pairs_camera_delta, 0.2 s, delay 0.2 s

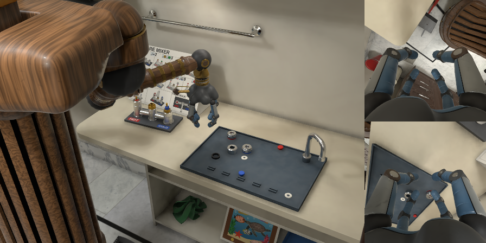R 92 -6 1746, 7 84 54, 74 -41 54, 56, tips 0 -37 179, 38 0 179, 0 38 179, -37 0 179. L -482 -106 1683, 6 84 54, 77 30 -56, 60, tips 0 40 179, 39 0 179, 0 -40 179, -40 0 179. Base. Camera 1067, -6 -84 -54

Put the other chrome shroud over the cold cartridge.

R: position x=+81 y=+44 z=-45 rotation rx=+0.0 ry=+0.9 rz=+0.5 grip=+1 thumb thumb_x=+0 thumb_y=+0 thumb_z=+0 index index_x=+0 index_y=+0 index_z=+0 middle middle_x=+0 middle_y=+0 middle_z=+0 ring ring_x=+0 ring_y=+0 ring_z=+0 | L: position x=+0 y=+0 z=+0 grip=-1 index index_x=+0 index_y=+0 index_z=+0 middle middle_x=+0 middle_y=+0 middle_z=+0 ring ring_x=+0 ring_y=+0 ring_z=+0 | base forward=+0 left=+0 turn_left=+0.0
